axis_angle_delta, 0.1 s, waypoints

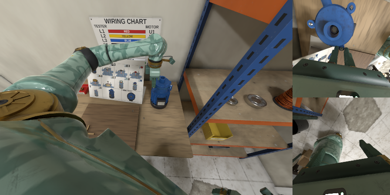R 258 -288 -13, 0 -1 -100, -12 -99 1, 110. L 486 260 212, 0 -1 -100, -82 -57 1, 19. Base. Head 36 50. Camera 120 45 593, 52 38 -77, 59 -81 0

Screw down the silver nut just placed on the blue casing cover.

right rotation: -0.35 0.18 0.92 0.5
left position: -0.6 0.3 1.5; rotation: 0.27 0.12 0.95 0.6; gripper: 1.9
base: 0.0 0.0 0.0
head: 0.3 -0.1
